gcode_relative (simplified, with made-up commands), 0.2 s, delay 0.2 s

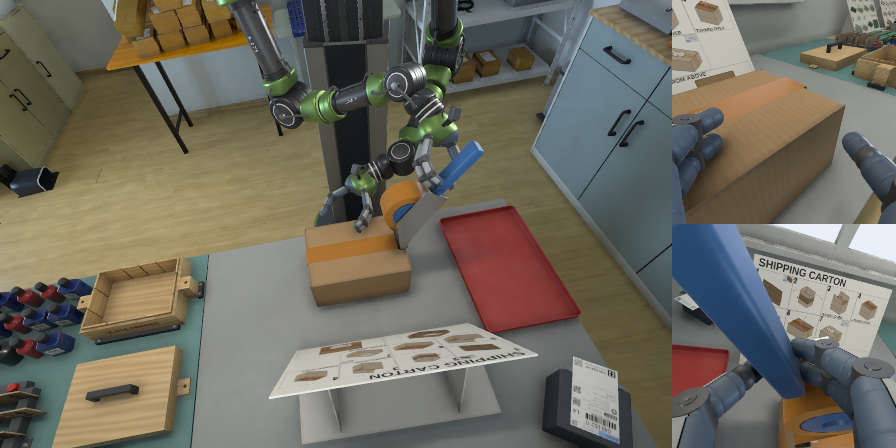R 416 243 1087, 92 6 -39, 21 -92 34, 16, tips 0 -18 145, 12 13 145, -12 18 145. L 377 12 906, 87 -43 -24, -47 -88 -12, 97, tips 0 57 146, 12 -56 147, -12 -58 147. Base. Camera 925 136 1611, -59 -15 -79, -11 99 -11

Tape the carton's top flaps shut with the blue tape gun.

T1 G91 G1 X-5.0 Y22.7 Z-10.1 A-9.5 B-2.3 C0.1 S0.2
T1 M100 (thumb) 0.0 -0.1 -1.4
T1 M100 (index) 0.0 -1.6 -1.7
T1 M100 (middle) 0.0 1.6 1.6
T2 G91 G1 X0.3 Y0.5 Z-0.3 A0.0 B0.0 C0.0 S93.5
